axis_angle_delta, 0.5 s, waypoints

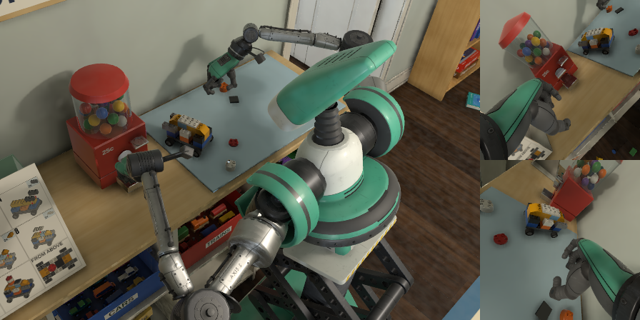R 576 -153 97, 0 0 -100, 37 93 0, 26, tips 16 18 106, 16 76 108, 6 43 74, -10 40 66, -22 40 57. L 394 334 178, 0 -1 -100, -93 38 0, 29, tips 15 -17 124, 15 -77 125, 6 -44 74, -10 -41 66, -22 -39 60. Base. Camera -280 829 1140, 42 -55 -72, -75 -66 6

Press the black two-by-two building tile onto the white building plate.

right position: 1.3 -8.7 -5.7; rotation: 0.00 0.01 -1.00 17.8; gripper: 2.7; thumb: 0.0 0.0 0.0; index: -0.1 0.0 0.0; middle: -0.1 0.0 0.0; ring: 0.0 0.0 0.0; little: 0.0 0.0 0.1
left position: 0.0 0.0 0.0; rotation: 0.99 -0.07 0.12 0.1; gripper: 2.9; thumb: 0.0 0.0 0.0; index: 0.0 0.1 0.0; middle: 0.1 0.1 0.0; ring: 0.0 0.0 0.0; little: 0.1 0.0 0.0
base: 0.0 0.0 0.0
